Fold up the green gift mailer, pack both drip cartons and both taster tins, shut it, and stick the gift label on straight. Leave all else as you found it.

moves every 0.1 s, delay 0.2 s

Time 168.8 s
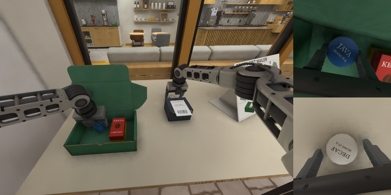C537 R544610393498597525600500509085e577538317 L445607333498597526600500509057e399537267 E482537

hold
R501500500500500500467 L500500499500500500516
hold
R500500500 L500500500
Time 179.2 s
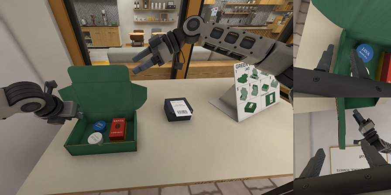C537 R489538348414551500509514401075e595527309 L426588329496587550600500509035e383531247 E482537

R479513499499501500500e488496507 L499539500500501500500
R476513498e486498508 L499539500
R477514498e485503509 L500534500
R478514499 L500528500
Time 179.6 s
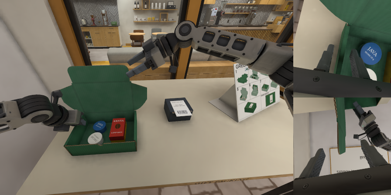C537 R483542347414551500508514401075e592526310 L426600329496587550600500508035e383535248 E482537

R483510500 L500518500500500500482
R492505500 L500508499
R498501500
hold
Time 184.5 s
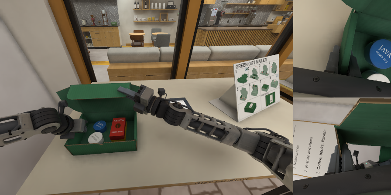C537 R475557337411485542498595531002e592579293 L426610330496587550600500508014e384541249 E482537

R500495499484500499500
R500495499484499499510 L500500499500500500522
R500496500484499499504 L500489499
R500496500485500499497 L499473500501500500511
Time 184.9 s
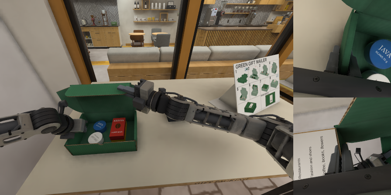C537 R475555336411497545500600507002e594569299 L426610330496587550600500508014e384541249 E482537

R500495500484500499500 L498458500501501500500
R500495500484500499536 L497453499501503500505
R500495501483500499500 L492458498502507499500
R503495500484500499515 L487466496503511499505e490485477
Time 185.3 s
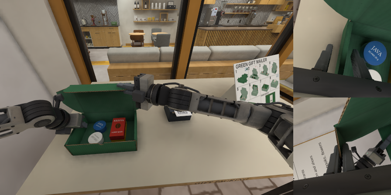C537 R475553336410509544502598482005e595561303 L425600329496586550600500508039e383537247 E482537

R515493494488500499500 L482472495504515499500
R528491488493500499500 L480475494504518498504
R535491485498499499500 L478476493504519498500
R534493486503497497500 L478477493504518498505
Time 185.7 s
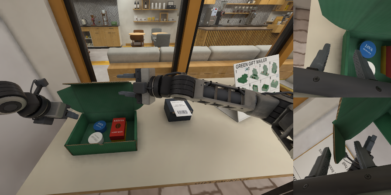C537 R478551335411520540503592461050e597553304 L420584328505584553600499492049e379531238 E482537

R525497491508494495500 L479478493504518498500
R515500497511492493504 L479478493505519499504
R509503501513492492500 L480479494505519499500
R506504502514491492504 L482480495504519498504
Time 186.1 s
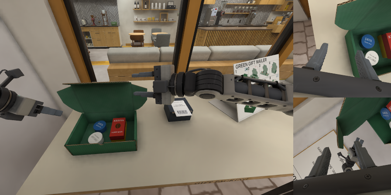C537 R491548330410523537509593464050e611544294 L411574325523581555594497466058e375531226 E482537

R505505503514490491500 L488483499504519498500
R505504503515490491500 L493487503505519499503
R506505503515491491500 L500491508505519499500
R506505503515491491504 L504494511504518498503
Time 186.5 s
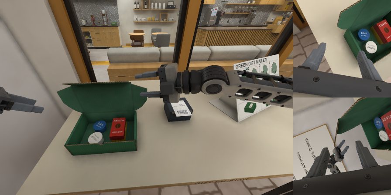C537 R495550331409527530523596485055e613539292 L404565322540576551581498441066e375531223 E482537

R506505503514490490500 L507496514504518498500
R506504502514490491500 L509498515505518499503e508501528
R505504503515490491500 L509497515505518499500e510500529
R506505503515491491503 L508498513504517499500e511501529
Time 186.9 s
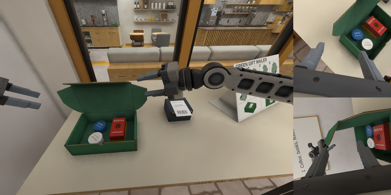C537 R497552332409534524537593509059e614538291 L405562327555572543561501421072e377533232 E482537

R506506503514491491500 L505499509503511499500e509501519
R506505503514491491500
R506504503515490491500
R506503504515490491503
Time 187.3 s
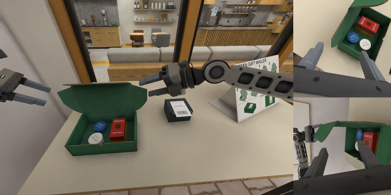C537 R500554333411541520545582534062e614538291 L408562332565568533542505409075e381533243 E482537

R507505504514491491500
R507505504514491491500
R506505503514491491500
R506505504514491491504
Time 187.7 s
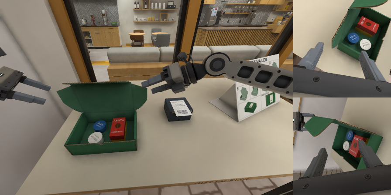C537 R503555335414548517548566557065e613538292 L408561332565568534542505409075e381532243 E482537

R506505504515491491500
R506504504515491491500
R507504504514491491500
R507505504514491491503
